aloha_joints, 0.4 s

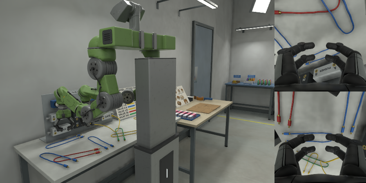R joints -36 -6 71 38 47 -131 87, 449 65 125, -1 -1 -100, 100 -7 -1, 26, tips 19 -21 130, 18 21 131, -18 21 131, -18 -21 131. L joints 3 -15 62 65 60 -148 -63, 482 218 130, 0 0 -100, 50 87 0, 26, tips 19 21 130, 18 -21 130, -18 -21 131, -18 21 131. Torso joints 812. Base. Camera -669 804 578, 65 -75 -16, -76 -65 -2
[0.052, -0.256, 1.082, 1.142, 1.053, -2.581, -1.092, 0.21, 0.019, 0.021, 0.130, 0.018, -0.021, 0.130, -0.018, -0.021, 0.131, -0.018, 0.021, 0.131, -0.621, -0.110, 1.247, 0.662, 0.827, -2.281, 1.516, 0.21, 0.019, -0.021, 0.130, 0.018, 0.021, 0.131, -0.018, 0.021, 0.131, -0.018, -0.021, 0.131, 0.812, 0.000, 0.000, 0.000]

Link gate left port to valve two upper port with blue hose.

[0.052, -0.258, 1.084, 1.142, 1.054, -2.582, -1.091, 0.21, 0.019, 0.021, 0.130, 0.018, -0.021, 0.130, -0.018, -0.021, 0.130, -0.018, 0.021, 0.131, -0.546, 0.245, 0.856, 0.536, 0.663, -2.001, 1.267, 0.21, 0.019, -0.021, 0.130, 0.018, 0.021, 0.130, -0.018, 0.021, 0.131, -0.018, -0.021, 0.131, 0.812, 0.000, 0.000, 0.000]
